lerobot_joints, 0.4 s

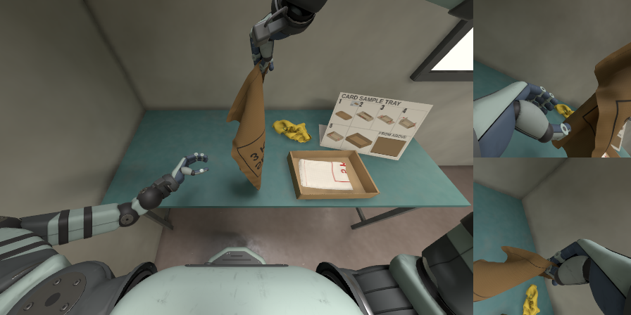R joints 160 17 58 90 54 -33 -38, 491 -56 1367, 11 -9 -99, 88 47 5, 0, tips 12 43 102, 19 42 105, 3 41 107, -11 38 102. L joints 62 72 69 128 -36 5 -37, 434 114 1071, 18 -98 -6, -98 -18 0, 36, tips 13 -15 104, 18 -63 105, 3 -63 105, -10 -64 102. Torso joints 826. Base. Head 0 55. Camera 126 1 1548, 57 0 -82, 0 -100 0
{"right_j1.pos": 160.3, "right_j2.pos": 16.7, "right_j3.pos": 57.8, "right_j4.pos": 90.3, "right_j5.pos": 53.8, "right_j6.pos": -32.8, "right_j7.pos": -38.1, "right_grip.pos": 0, "right_thumb_x.pos": 12.2, "right_thumb_y.pos": 43.4, "right_thumb_z.pos": 101.5, "right_index_x.pos": 19.1, "right_index_y.pos": 42.0, "right_index_z.pos": 105.4, "right_middle_x.pos": 2.6, "right_middle_y.pos": 41.1, "right_middle_z.pos": 106.6, "right_ring_x.pos": -10.8, "right_ring_y.pos": 37.7, "right_ring_z.pos": 102.1, "left_j1.pos": 62.3, "left_j2.pos": 72.1, "left_j3.pos": 68.6, "left_j4.pos": 128.5, "left_j5.pos": -36.4, "left_j6.pos": 4.7, "left_j7.pos": -37.0, "left_grip.pos": 44, "left_thumb_x.pos": 12.9, "left_thumb_y.pos": -14.8, "left_thumb_z.pos": 104.2, "left_index_x.pos": 17.8, "left_index_y.pos": -63.1, "left_index_z.pos": 105.1, "left_middle_x.pos": 3.1, "left_middle_y.pos": -63.2, "left_middle_z.pos": 105.2, "left_ring_x.pos": -10.3, "left_ring_y.pos": -64.2, "left_ring_z.pos": 102.3, "t1.pos": 826.1, "forward.pos": 0.0, "left.pos": 0.0, "turn_left.pos": 0.0, "pan.pos": 0.0, "tilt.pos": 54.9}

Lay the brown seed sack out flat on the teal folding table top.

{"right_j1.pos": 161.4, "right_j2.pos": 21.6, "right_j3.pos": 56.9, "right_j4.pos": 95.6, "right_j5.pos": 44.9, "right_j6.pos": -30.6, "right_j7.pos": -54.9, "right_grip.pos": 0, "right_thumb_x.pos": 19.6, "right_thumb_y.pos": 75.4, "right_thumb_z.pos": 76.3, "right_index_x.pos": 13.8, "right_index_y.pos": 14.9, "right_index_z.pos": 88.7, "right_middle_x.pos": 5.1, "right_middle_y.pos": 25.1, "right_middle_z.pos": 96.2, "right_ring_x.pos": -10.8, "right_ring_y.pos": 37.6, "right_ring_z.pos": 102.1, "left_j1.pos": 64.0, "left_j2.pos": 74.7, "left_j3.pos": 68.9, "left_j4.pos": 130.3, "left_j5.pos": -34.7, "left_j6.pos": 4.3, "left_j7.pos": -35.4, "left_grip.pos": 45, "left_thumb_x.pos": 13.0, "left_thumb_y.pos": -14.7, "left_thumb_z.pos": 104.2, "left_index_x.pos": 17.8, "left_index_y.pos": -63.3, "left_index_z.pos": 105.1, "left_middle_x.pos": 3.1, "left_middle_y.pos": -64.1, "left_middle_z.pos": 105.2, "left_ring_x.pos": -10.4, "left_ring_y.pos": -64.0, "left_ring_z.pos": 102.3, "t1.pos": 826.1, "forward.pos": 0.0, "left.pos": 0.0, "turn_left.pos": 0.0, "pan.pos": 0.0, "tilt.pos": 54.9}
